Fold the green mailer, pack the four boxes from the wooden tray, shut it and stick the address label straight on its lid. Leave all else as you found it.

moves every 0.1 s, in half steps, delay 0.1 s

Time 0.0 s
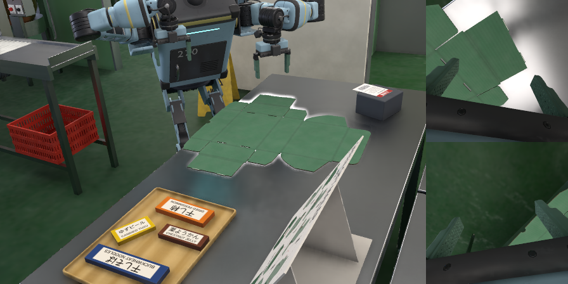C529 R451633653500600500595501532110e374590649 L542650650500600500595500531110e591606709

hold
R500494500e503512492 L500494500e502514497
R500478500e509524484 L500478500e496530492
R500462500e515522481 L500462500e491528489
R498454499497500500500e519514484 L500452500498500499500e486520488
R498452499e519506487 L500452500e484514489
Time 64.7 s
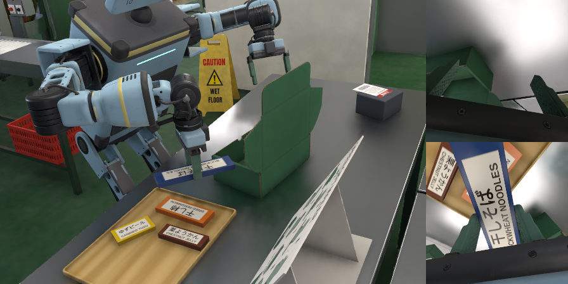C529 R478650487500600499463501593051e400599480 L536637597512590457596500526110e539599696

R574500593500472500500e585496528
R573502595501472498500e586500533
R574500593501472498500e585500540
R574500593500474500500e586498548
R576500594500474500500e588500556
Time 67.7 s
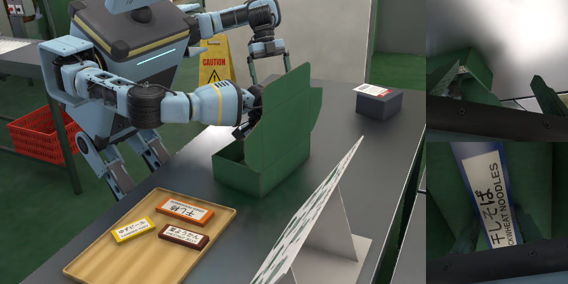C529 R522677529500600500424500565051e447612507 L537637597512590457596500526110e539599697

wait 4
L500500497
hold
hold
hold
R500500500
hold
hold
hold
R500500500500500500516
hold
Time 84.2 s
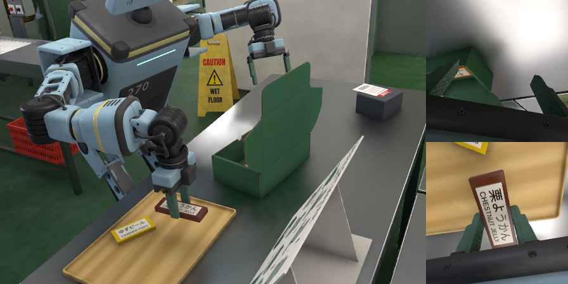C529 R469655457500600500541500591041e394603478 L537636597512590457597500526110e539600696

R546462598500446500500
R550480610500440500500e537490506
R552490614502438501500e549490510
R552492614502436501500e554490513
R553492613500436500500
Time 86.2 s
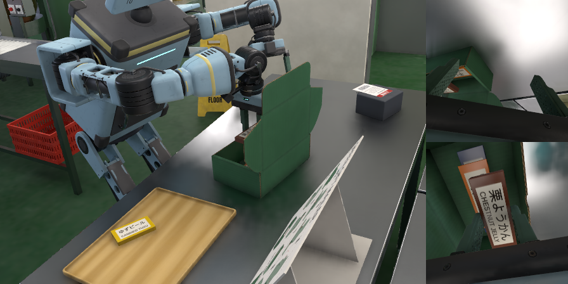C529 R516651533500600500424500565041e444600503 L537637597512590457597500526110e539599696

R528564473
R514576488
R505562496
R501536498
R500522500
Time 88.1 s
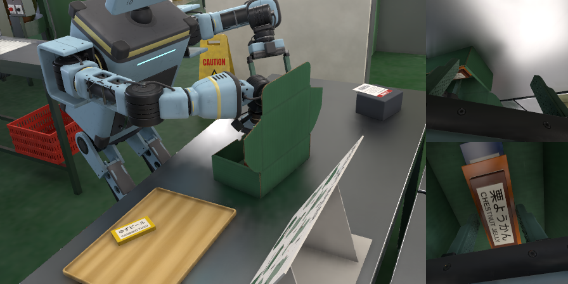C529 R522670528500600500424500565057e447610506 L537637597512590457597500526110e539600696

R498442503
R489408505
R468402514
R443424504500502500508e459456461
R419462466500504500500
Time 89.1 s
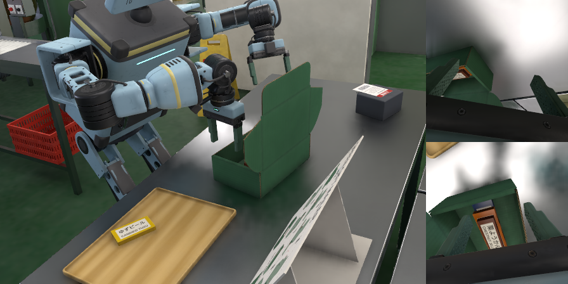C529 R494650513501600500427501569080e420600486 L536637597512590457597500526110e539599696

R397508416502508501500
R397508416499510502504
R397506416499510502500e385500486
R397504416499510502500e391496495
R399504417500512500500
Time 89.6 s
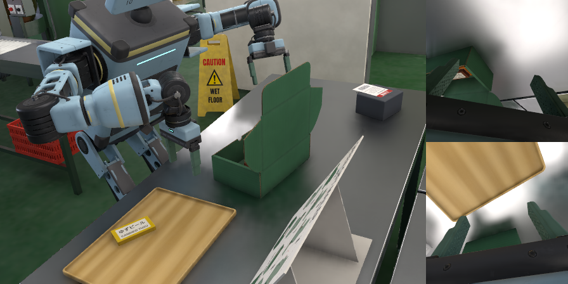C529 R466651490500600500433500575089e389602478 L537637597512590457597500526110e539599696

R399506417500512500505
R399506417500512503500
R399504417500512503500
R399506417500512500500
R414504430500510500500
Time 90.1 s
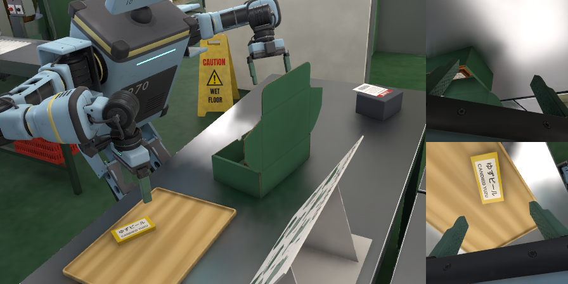C529 R439652467500600500442500581094e362604481 L537637597512590457597500526110e539599696

R453502462
R490500490499502502503
hold
R502500501
hold
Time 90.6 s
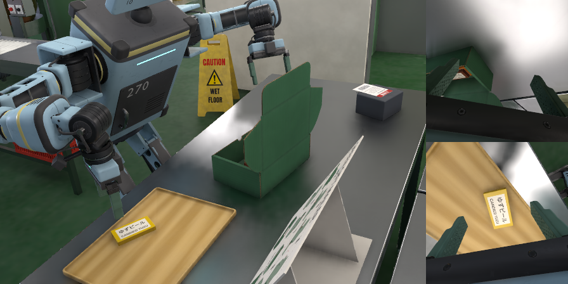C529 R428653458500600500446500584097e354604483 L537637597512590457596500526110e539599696

hold
hold
R516524509500500500470
R532550517e520504492
R538560519
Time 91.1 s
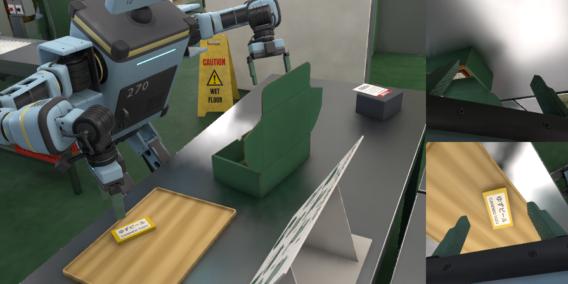C529 R430657459500600500446500584080e355605483 L536637597512590457597500526110e539599696

R535558517
R521560512500502500500
R509556504
R502550501
R500542500
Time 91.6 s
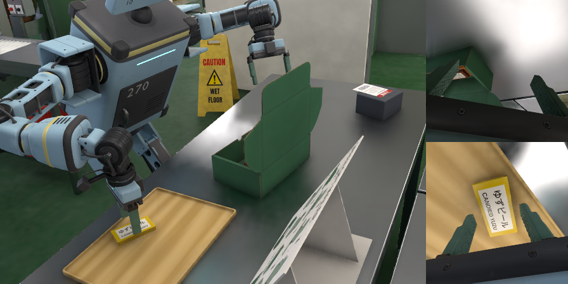C529 R436672462500600500447499585067e361608481 L537637597512590457597500526110e539599696

R500524500
hold
hold
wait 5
R498500499500500500475
hold
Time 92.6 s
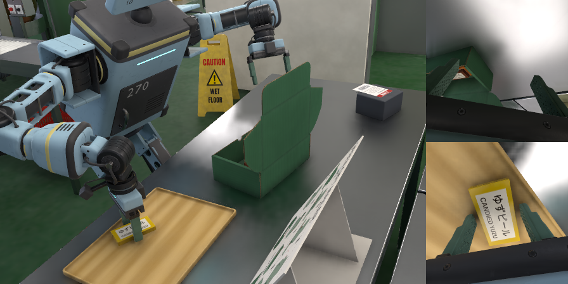C529 R436677462500600500447500585067e361610481 L537637597512590457597500526110e539599696

hold
hold
hold
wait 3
R500458500
R502418501
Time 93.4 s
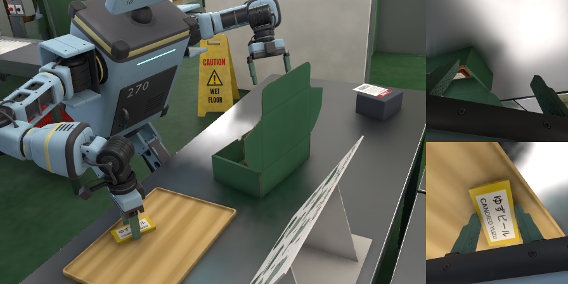C529 R436676462499600501447499585051e361610481 L537637597512590457596500526110e539599696

R505402506
R514408515500498500500e507472497
R540422533500494500500e530472492
R564442552500490500500
R581470569502488501500
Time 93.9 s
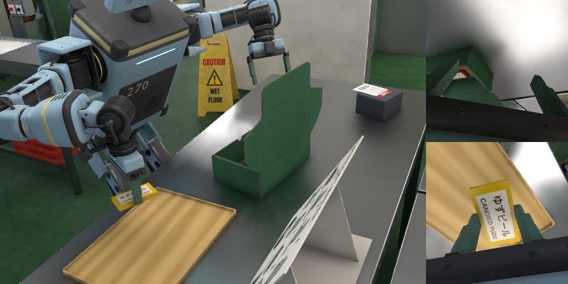C529 R442652468500600500444500583051e363603481 L536636597512590457596500526110e539599696

R592488579502488501500
R595500581500488500500e592492491
R595502581500488500500
R593502580501488498500
R593502580501488498500
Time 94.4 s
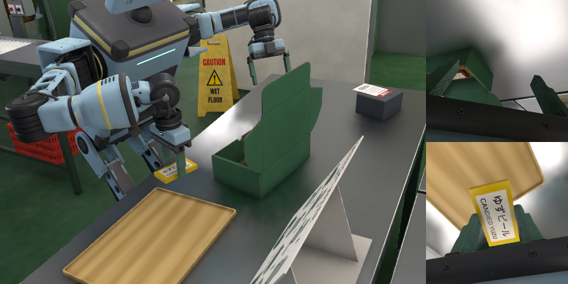C529 R466650489499600500435499576051e386601478 L537637597512590458596500526110e539599696

R593502580501490498500e607494518
R595500581500490500500
R595500581498492499500
R596502582500492497500
R595502581501492498500e599496550
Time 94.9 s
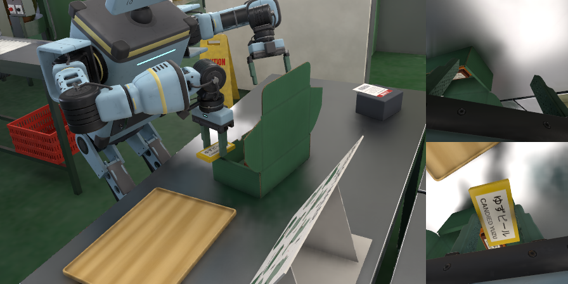C529 R492650511500600500428500570051e415601484 L537637597512590458596500526110e539599696

R593502580500492500500e601492561
R595502581500492500500e596494569
R587502575501492498500
R553500547
R519500515
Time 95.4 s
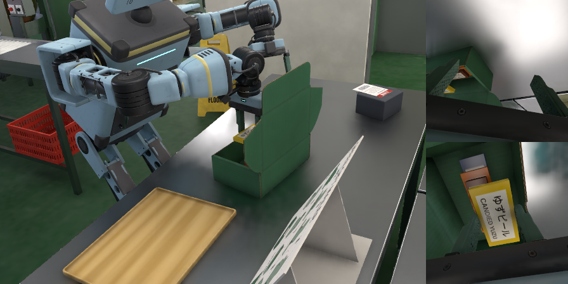C529 R515651533499600501423499564051e442600501 L537637597512590457596500526110e539599696

hold
hold
hold
hold
R516514484
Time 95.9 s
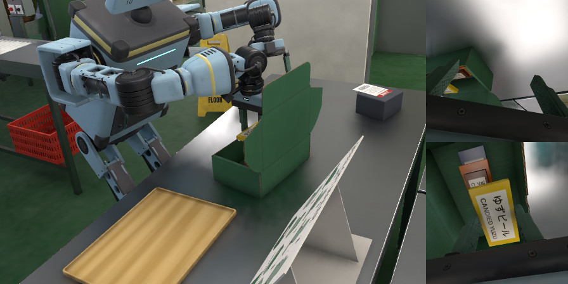C529 R516651533500600501424500564051e444600503 L537637597512590457597500526110e539599696

R529530472
R527550475
R518558485498500499500
R507550493
R501532498
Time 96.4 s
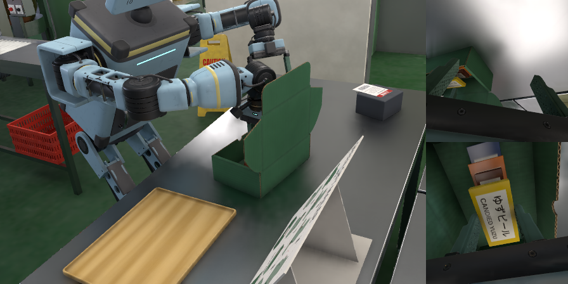C529 R522662528500600500424500564051e447606506 L537637597512590457596500526110e539599696

R500524500
R500522500
R500514500
hold
hold
R500500500
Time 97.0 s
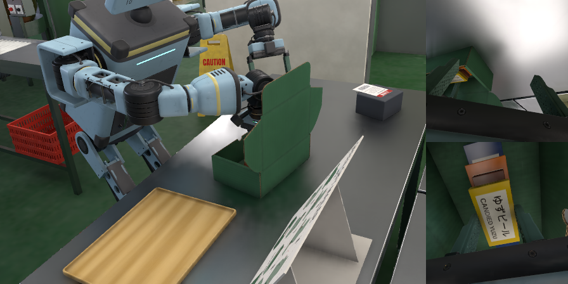C529 R522666528500600500424500564051e447609506 L536637597512590457597500526110e539599696

hold
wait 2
R500500500500500500516 L508496479499498504500
R500494500 L515492457499496509495
R499456502 L518490449500496510500
R489416505 L520490450500496510500
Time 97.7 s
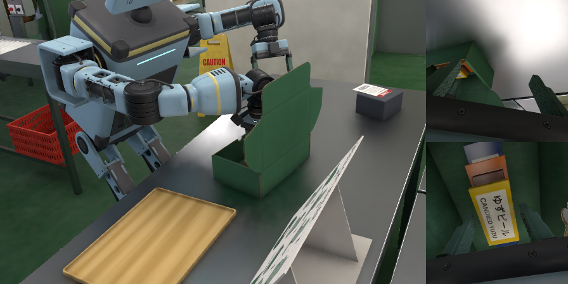C529 R521665528500600500424500564067e447609506 L539635591509590457596504528105e541599692

R464404506501504498500 L517488451499496509500
R437414503506510499512e452456454 L517490451497494508497
R421430474511524498500 L518490449499494509500
R417442447516540494511 L518490449499496509500
R427456440519552491500 L518490449497498508500
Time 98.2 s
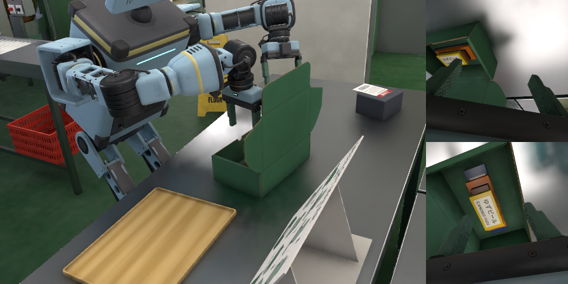C529 R508642526503600505432498574085e437599497 L544632577503590457594513532102e545598679

R444462444521558488506 L520488450498496506500e508492454
R467468443522560486500 L519488452498496506500e506488450
R486472436520562485500 L520488450498496506500
R499474431517560483500 L520492450498498506500
R507478427515560479504 L519494452498498506500
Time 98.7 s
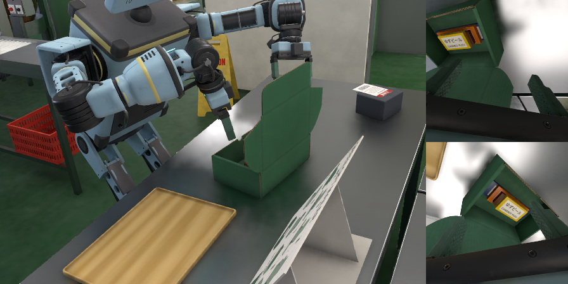C529 R498633509523596517480488597096e413599483 L549629564498590456592519535102e547596666

R511476425515560479500 L519488452499496504500
R512476430514556480500e461500490 L518488454499496504500
R506486456508536489500e475496494 L511494471
R503494485 L504498491
hold
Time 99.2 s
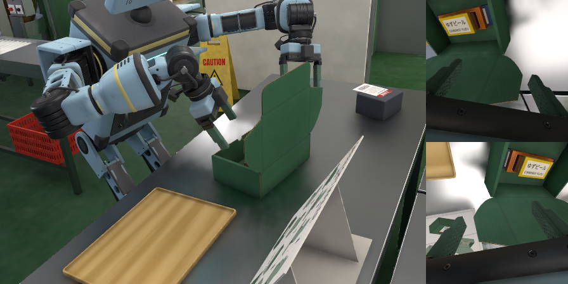C529 R500628493543589512521477595100e402601480 L553627553495589455590523536102e547596653

hold
R498502499
hold
R517500490 L515498486500502500500
R546498473500498500500 L541496463502504501500
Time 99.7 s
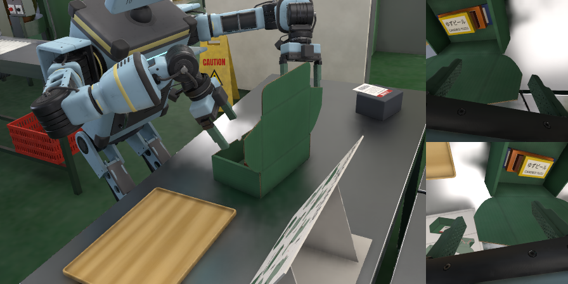C529 R501628493543589512521477595100e402600480 L553627553495589455590523536102e547596653

R562500460502498501497 L554498447503504502496
R557502460 L550502449e487490435
R542500475498498499482 L531500463500502500479
R525498496 L509498477500502497500
R513502506498498499476 L495502487500502497476
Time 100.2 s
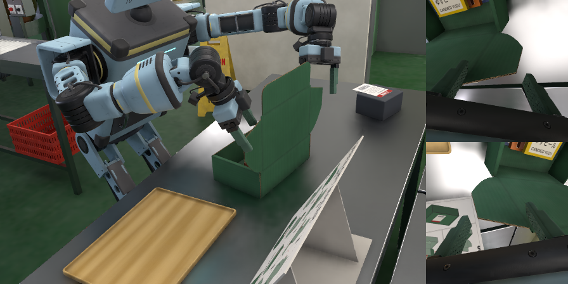C529 R514628485542590513519477595080e415599484 L564626542493590456591524534080e545594639

R509502509 L491502491
R503504509497500500478 L491504496501500498477
R498506510495502504500 L492506501503498495500
R493506507494504505488 L494506505506496495487
R491506506494504505500 L494508508506494495500
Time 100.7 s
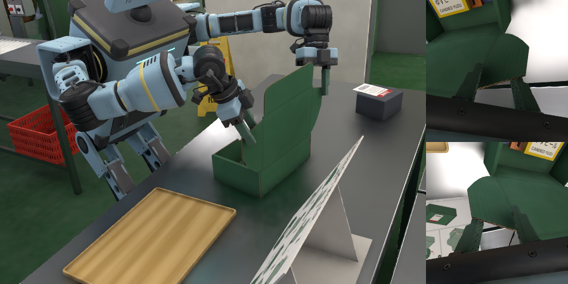C529 R514629487541591511520480596038e416599485 L561627541496591458592520534039e545594637

R489506505497508508491 L495508511509492497490
R488508506498514510500 L494510513513486499500
R487510508496518512490 L490512510513482499492
R486512510496520512500 L488512511511480498500
R486512512498522513494 L483514510513476499492
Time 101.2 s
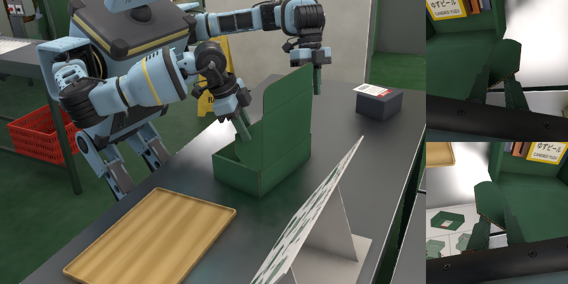C529 R511629490535594503530485594021e417598485 L559628543502594466588515545023e544592637

R489512516501526516500e513482506 L479514510515474503500
R489512519500528517492e519482508 L477514506518474503492e495484479
R494512523499528519500 L474512499519474501500
R500510524498526520495 L475512494519474501495
R504510525499524519500 L474510492518476503500
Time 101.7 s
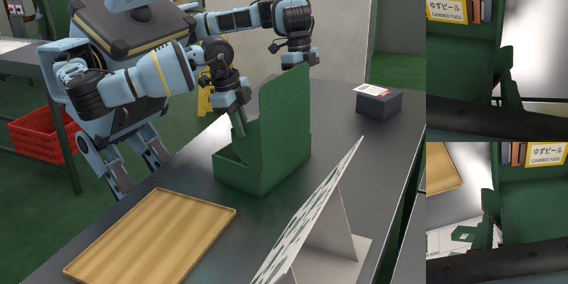C529 R509631496521598496553492585012e420594487 L552629545507598480575508565011e543588633

R508508523500522517497 L476510488515476503500
R513504524501524513500 L478506482513476502500
R512504518501520508500 L483502486510482502491
R508502510502508504493 L490500490
hold
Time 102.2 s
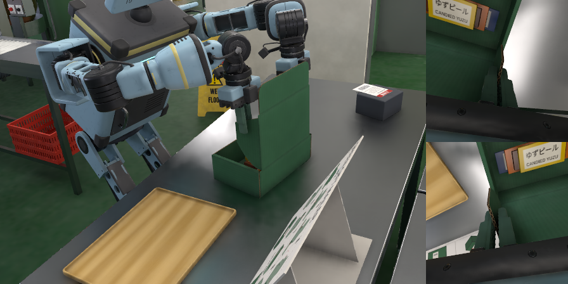C529 R511632501508599493568500573004e430592493 L548631542508599493561500579002e538587623

hold
R499500502500500497500 L497502500498500499500
R497502505496500495500 L493502503495500497500
R491508509489500488500 L489508509489500488500
R481516516480500476500 L480516515482500477500e521496551
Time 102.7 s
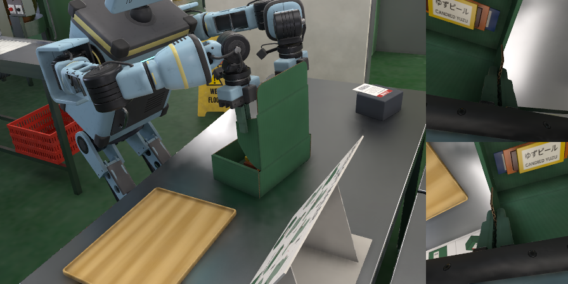C529 R510632502510599490568500573002e429592492 L547631543511599491561501579002e538587624

R475524522475500470500e444506468 L473524521475500470500e523496562
R474530523473500469500 L472530522475500470500
R476532520475502470500 L476532520475500470500
R479534520475500470500 L476534520476500471500
R480536518476500471500 L479534517478500472500
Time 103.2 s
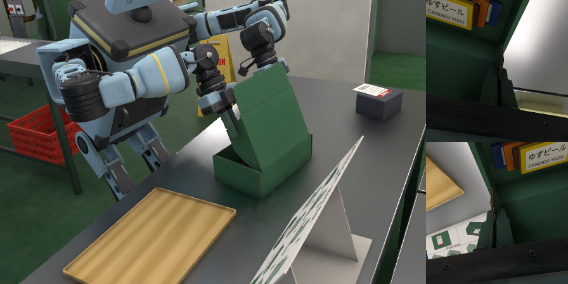C529 R504639507538586467568498573002e417595485 L540638548538587467561503579002e544587639

R481536516477500474500 L480534515478500472500
R485534514479500478500 L484532513480500476500e505520506
R488530511482500480500e497522498 L486530510483500479500e506518499
R490528508485500482500e500518500 L490526508485500482500e502520494
R493524507489500488500 L492522504490500486500
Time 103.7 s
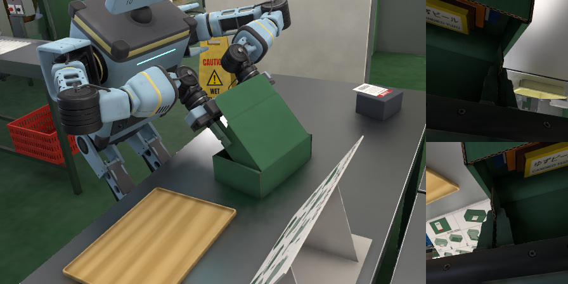C529 R500647511557565451567496574002e413602483 L536646552557566451562504578002e546593643

R497518505491500491512 L496516502494500491512
R498510503 L497508500
hold
hold
R500498500502500501508 L501500498500500500507
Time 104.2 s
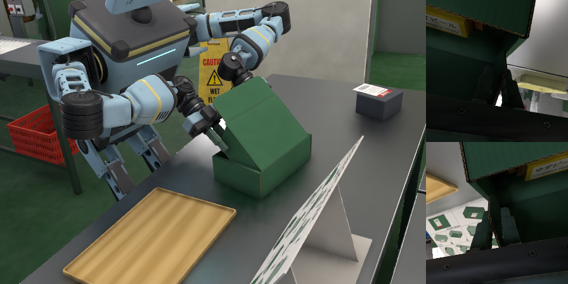C529 R499650512561559448567496574014e413605483 L535648553561560448563504578014e546596642

R501496498 L501498498
R494494501498498503500 L497494508503502500500
R481490506495494507500 L492490519507504497500
R471488514497494508500 L483488527507506497500
R468490522 L475490529
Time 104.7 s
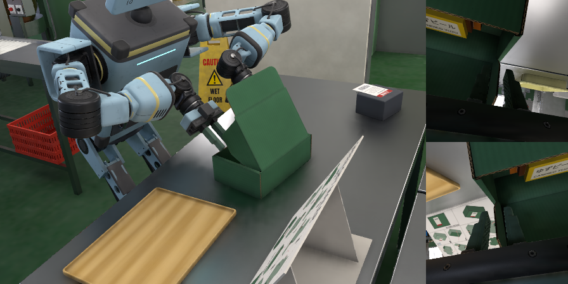C529 R496648513561561448565499576022e412603483 L534647555560561448564501576021e546595643

R476496520499500502497 L478494521503500500500e498490499
R489500509 L489500509
R497502500500500500500
hold
hold
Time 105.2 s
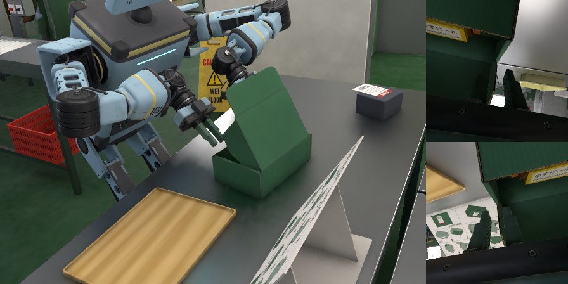C529 R492647516560561449565500576019e412603483 L530646559560562449565500576021e546593644

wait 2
R485466507497484522512e488452499 L503502500509516484496
R469432513494466544522 L503504500517532468493
R472414519491456552500 L502504501520538460500
R484418523487454550509 L502506501520538460500
R505416528484450545500 L504506501520538460500e497480508
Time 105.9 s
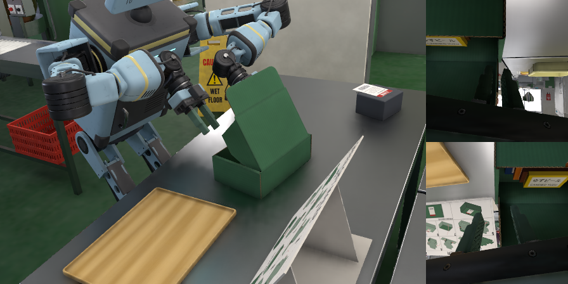C529 R487636518553573456546519587041e408590483 L531647559561556444576479562014e546591644

R521416529481448538508 L504506501522538462495
R532414532480446535500 L503506500522538462500
R536416532480444532508e535442537 L503506500520538460500
R540418533478444531500e537444541 L503506500520538460500e504504522
R545422529478446531507 L504506501522536462500e511526540
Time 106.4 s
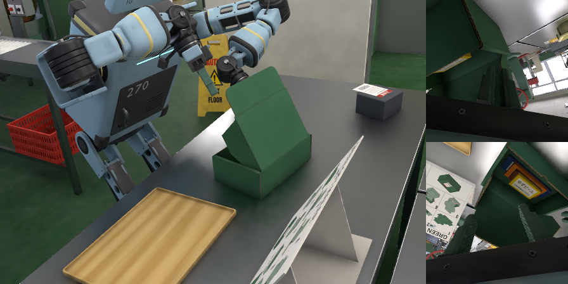C529 R493613526543583465489543590066e413573490 L532648559557545432577441525009e545586647

R560436520482452529500 L506506502521536463500e510536546
R576454507488458524505 L506506499519536462491e507526542
R591476493493468517500 L506508499519536462500e504524539
R603492482495476514505 L507506497518532467500e504520539
R605502478498480513500 L508508496517528473500
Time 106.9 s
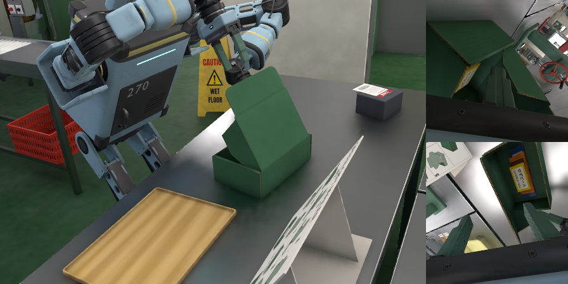C529 R510598530536589470445546570078e428565502 L533650558548541422552416488000e547593657

R600506479499482512500 L509508491512524476500e500506514
R573526483498486506500 L514512483508514486500e500508500
R545546488498492503500 L519520477503506495500
R521534490 L514518480
R508516496 L506520492500500500500
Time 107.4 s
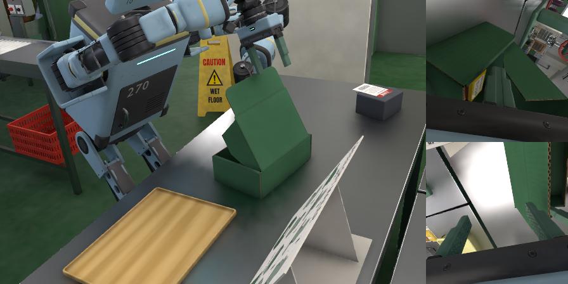C529 R532602526531592474431540560083e444570514 L536653555541541418534410472000e548595660

L503516500
L502520501
L502522501
hold
hold
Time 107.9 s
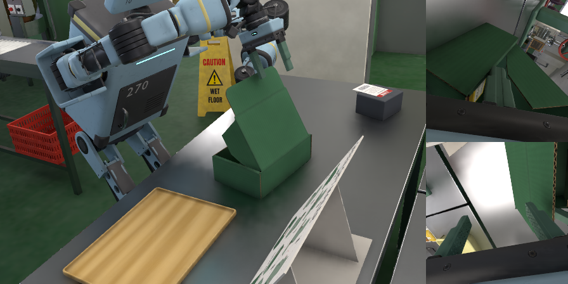C529 R533604526531591474431541560083e445571514 L537655554541539417532409474000e548598659

hold
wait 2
R505502496
hold
hold
R503502500
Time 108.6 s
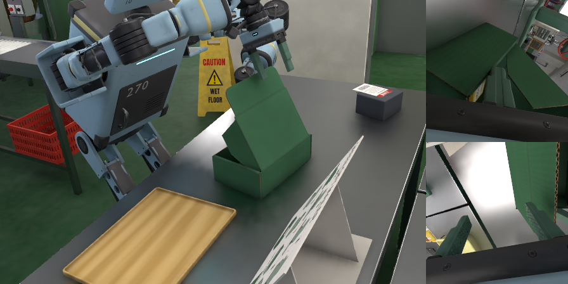C529 R533604525531591474431541560083e445572514 L537655554541538417532409474000e548599659

hold
R502504501
R490512510
R476522520 L502518501
R465534529502500501500
R462542534502500504500
R464546534504500505503e488510482
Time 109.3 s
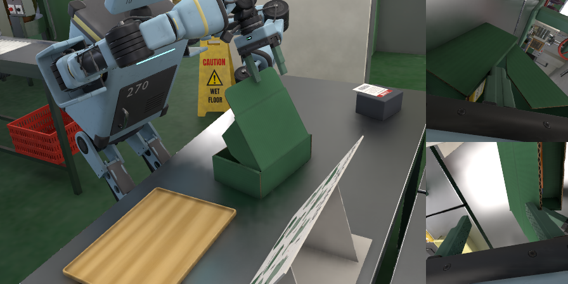C529 R528609530531591474431541560083e442573510 L537655554541538417532409474000e548599659

R471548528504500505503e490508486
R477550523504500505500
R483552517504498505496
R492556511504498505500
R497558505504500505496
